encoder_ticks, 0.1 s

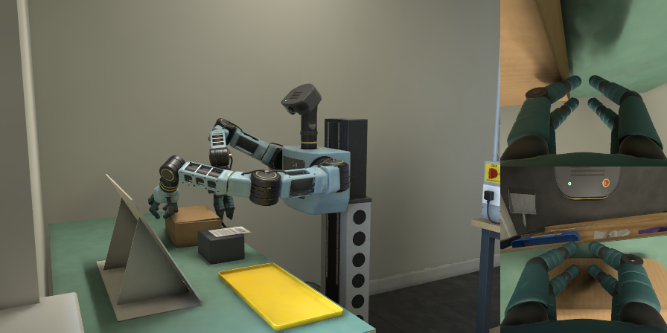R joints 121 21 -112 107 -60 75 166, 381 -28 58, -7 0 -100, 0 100 0, 13, tips 19 -15 131, 19 14 131, -19 14 131, -19 -14 131. L joints 86 17 -75 58 -74 70 39, 613 -20 95, 10 -64 -76, 99 6 8, 9, tips 19 14 131, 19 -11 130, -19 -15 131, -19 14 131. Torso joints 536. Base. Camera 815 1548 456, -32 -94 -13, -95 32 -1
3430,2283,772,3264,1369,2896,3932,13,19,-15,131,19,14,131,-19,14,131,-19,-14,131,3032,2243,1198,2711,1210,2844,2495,9,19,14,131,19,-11,130,-19,-15,131,-19,14,131,536,0,0,2048

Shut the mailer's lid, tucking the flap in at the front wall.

3429,2285,757,3313,1340,2858,3972,13,19,-14,131,19,14,131,-19,15,131,-19,-15,131,3031,2244,1198,2713,1210,2842,2497,16,19,14,131,19,-18,132,-19,-15,131,-19,14,131,536,0,0,2048
